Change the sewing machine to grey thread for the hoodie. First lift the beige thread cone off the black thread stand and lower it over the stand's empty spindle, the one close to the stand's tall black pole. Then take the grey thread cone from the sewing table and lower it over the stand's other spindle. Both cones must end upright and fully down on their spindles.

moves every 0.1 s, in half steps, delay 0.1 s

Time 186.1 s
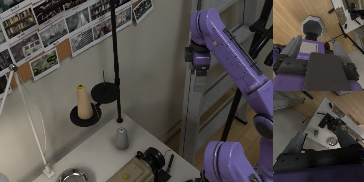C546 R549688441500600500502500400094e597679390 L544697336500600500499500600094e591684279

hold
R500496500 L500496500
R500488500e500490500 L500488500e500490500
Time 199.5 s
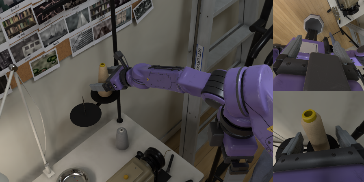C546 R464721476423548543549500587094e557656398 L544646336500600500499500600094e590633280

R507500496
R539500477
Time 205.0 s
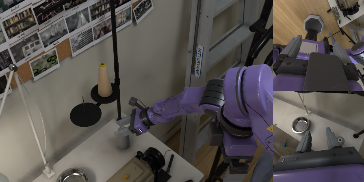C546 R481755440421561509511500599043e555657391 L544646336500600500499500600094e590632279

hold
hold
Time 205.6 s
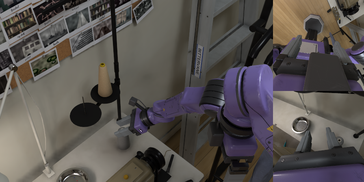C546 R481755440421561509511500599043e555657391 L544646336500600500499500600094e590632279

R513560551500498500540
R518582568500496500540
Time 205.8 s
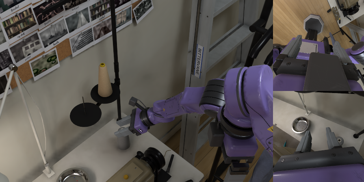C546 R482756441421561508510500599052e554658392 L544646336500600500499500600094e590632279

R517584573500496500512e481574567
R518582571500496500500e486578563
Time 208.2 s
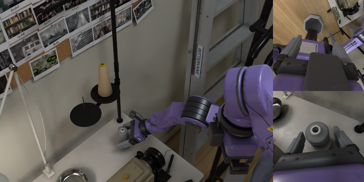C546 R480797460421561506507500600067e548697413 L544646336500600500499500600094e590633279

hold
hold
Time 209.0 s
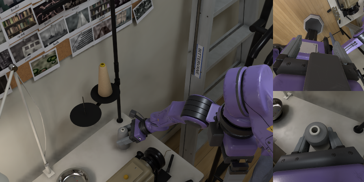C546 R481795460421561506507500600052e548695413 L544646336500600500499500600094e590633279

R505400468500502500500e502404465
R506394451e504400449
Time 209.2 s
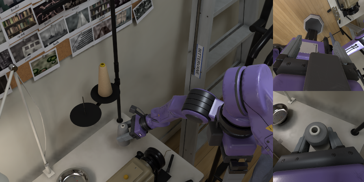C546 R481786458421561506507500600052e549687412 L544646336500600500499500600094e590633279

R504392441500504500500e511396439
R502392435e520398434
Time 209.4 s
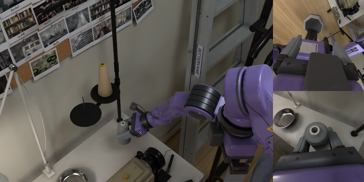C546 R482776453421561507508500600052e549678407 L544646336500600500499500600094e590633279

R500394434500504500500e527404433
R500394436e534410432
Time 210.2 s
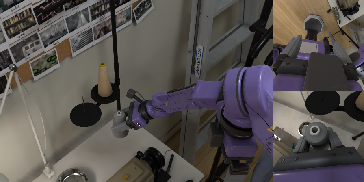C546 R479736435422561510513500599052e563646385 L544646336500600500499500600094e590633279

R458384520499504501500e535470505
R456384523e523482498
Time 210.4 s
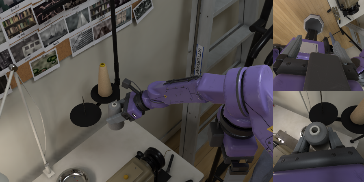C546 R475725436422561510513500599052e567642384 L544646336500600500499500600094e590633279

R456384523e509492489
R456384523501504501500
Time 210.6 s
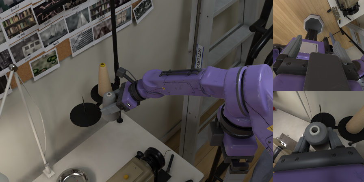C546 R471714439422561511514500599052e570640385 L544646336500600500499500600094e590633279

R454390521
R440410521
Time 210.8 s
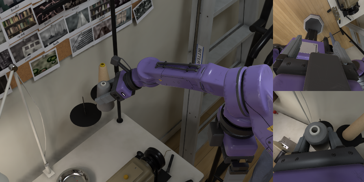C546 R467703441422561512515500599052e570640383 L544646336500600500499500600094e590632279

R426436521500502500500
R412468520
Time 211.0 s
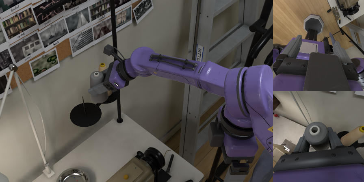C546 R461695443422561513516500599052e568641383 L544646336500600500499500600094e590632279

R412488518
R439500511
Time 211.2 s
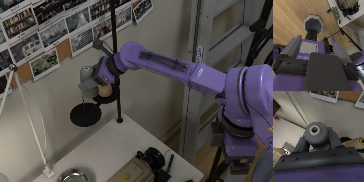C546 R453692445422562513516500599052e563646386 L544646336500600500499500600094e591632279

R473500504
hold
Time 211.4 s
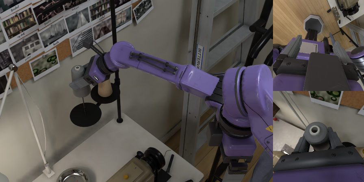C546 R447693446422561513516500599052e558651389 L544646336500600500499500600094e591632279

hold
hold
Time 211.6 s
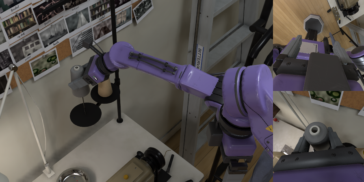C546 R447693446422561513517500599052e558652389 L544646336500600500499500600094e590632279

hold
R497502500
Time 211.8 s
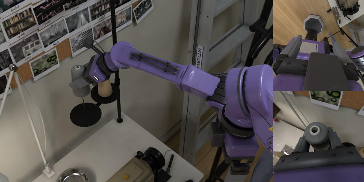C546 R448692446422561513517500599052e558652389 L545646336500600500499500600094e590632279

R499516501
R500538500e492512497
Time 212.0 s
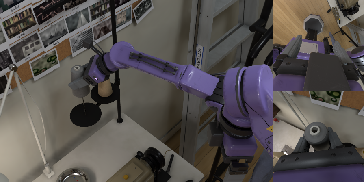C546 R447693446422561513517500599052e558652389 L544646336500600500499500600094e590632279

R501560499
R500570500
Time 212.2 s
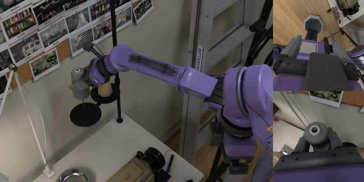C546 R447697446422561513516500599052e558653389 L544646336500600500499500600094e590632279

R500572500
R501574501499500499500
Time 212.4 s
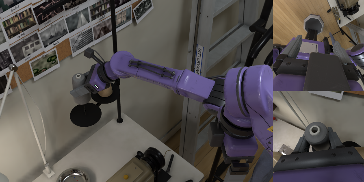C546 R447704446422561513516500599052e557654389 L544646336500600500499500600094e590633280

R500570500
R500564500
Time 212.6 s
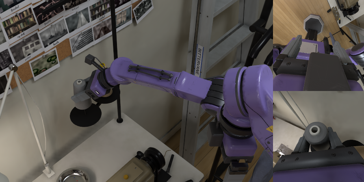C546 R447711446422561513517500599052e556655390 L544646336500600500499500600094e590633279

R501554499e489518505
R501540499e490514501
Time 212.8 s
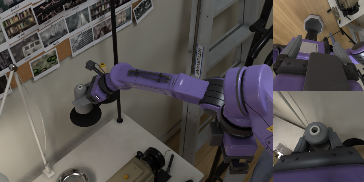C546 R447717446422561513517501599052e555657392 L544646336500600500499500600094e590633279

R501532499e493510504
R501528499
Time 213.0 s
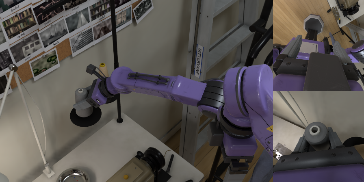C546 R447721446422561513516501599052e554659392 L544646336500600500499500600094e590633280

R503522500
hold
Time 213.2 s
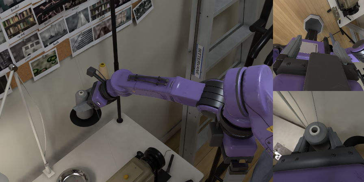C546 R447723446422561513516500599052e553659393 L544646336500600500499500600094e590632279

hold
hold
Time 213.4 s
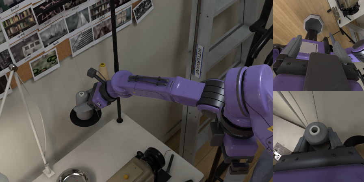C546 R447724446422561513516500599052e553659393 L544646336500600500499500600094e590632279

hold
R500504500501500499540
R500504500501500499540
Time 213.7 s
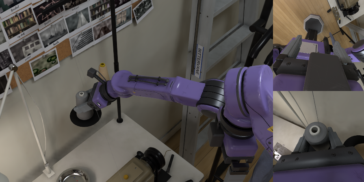C546 R447724446422561513516500599052e553659393 L544646336500600500499500600094e590632279

R499500501500500500524
R500498500
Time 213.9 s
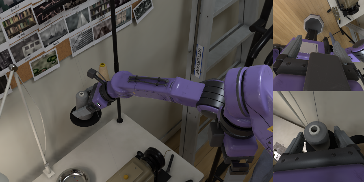C546 R447725446422561513516500599092e553660393 L544646336500600500499500600094e590633279

R514486498
R540464493
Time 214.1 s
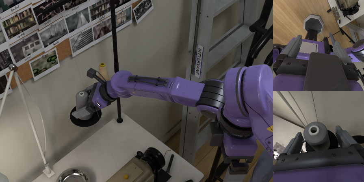C546 R447724446422561513516500599094e553660393 L544646336500600500499500600094e590633279

R561440489
R572432486e553430469
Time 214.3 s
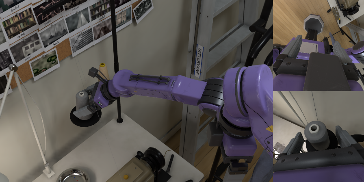C546 R449722446422561513516500599094e555656392 L544646336500600500499500600094e590633279

R575430486
R572434486
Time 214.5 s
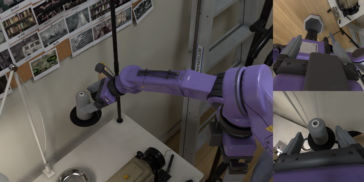C546 R456716445422561513517500599094e561649390 L544646336500600500499500600094e590633279

R571434488
R571436488
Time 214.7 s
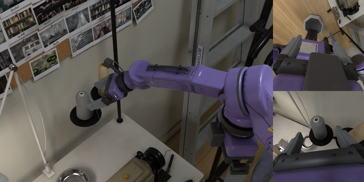C546 R463709443422561513516500599094e566643387 L544646336500600500499500600094e590633279

R560448490
R536470494
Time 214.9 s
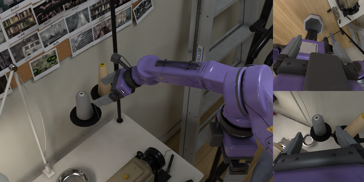C546 R470703442422561513517500599094e572638384 L544646336500600500499500600094e590633279

hold
hold
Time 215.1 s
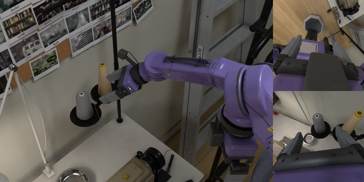C546 R474699441422561513517500599094e576636383 L545646336500600500499500600094e590633279

hold
hold
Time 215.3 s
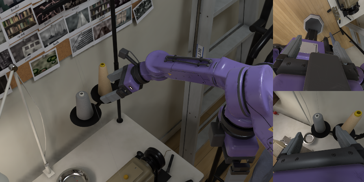C546 R474699441422561513517500599094e576636382 L544646336500600500499500600094e590633279

hold
hold
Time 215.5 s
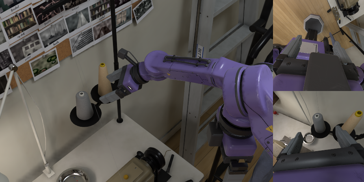C546 R474700442422561513516500599094e576636382 L544646336500600500499500600094e590633279

hold
hold
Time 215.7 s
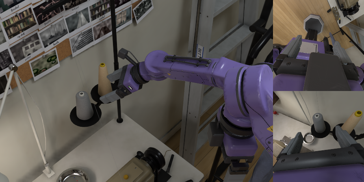C546 R474699441422561513516500599094e576636382 L544646336500600500499500600094e590633279

hold
hold
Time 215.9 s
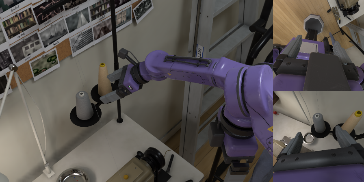C546 R474699441422561513516500599094e576636382 L544646336500600500499500600094e590633279

hold
hold
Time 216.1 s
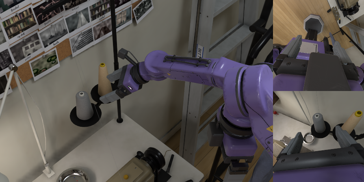C546 R474700442422561513516500599094e576636382 L544646336500600500499500600094e590633279

hold
hold
